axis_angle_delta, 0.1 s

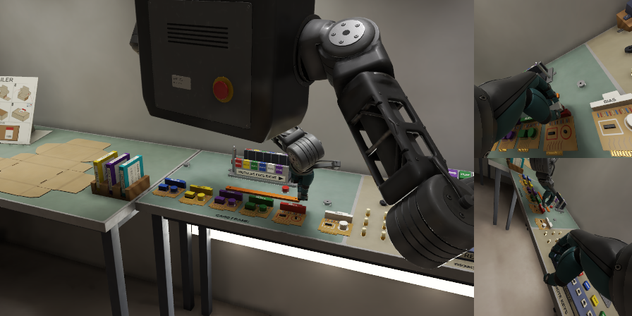R 249 -440 160, 0 0 -100, 51 86 0, 36, tips 15 21 125, 24 73 125, 6 72 125, -10 40 66. L 333 -23 76, 10 7 -99, -83 -54 -12, 14, tips 15 -33 124, 24 -61 125, 7 -62 125, -10 -43 56. Base. Camera -686 -541 650, 74 55 -38, 60 -80 0

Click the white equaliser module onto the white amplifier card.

right position: 0.0 0.0 0.0; rotation: 0.79 -0.55 -0.27 0.1; gripper: 3.6; thumb: 0.0 0.0 0.0; index: 0.0 0.0 0.0; middle: 0.0 0.0 0.0; ring: 0.0 0.1 0.0
left position: -0.7 -5.5 -1.5; rotation: 0.01 -0.05 -1.00 9.5; gripper: 0.0; thumb: 0.2 -1.9 -0.6; index: -0.2 1.0 -0.4; middle: -0.1 0.8 -0.3; ring: 0.0 0.0 0.0
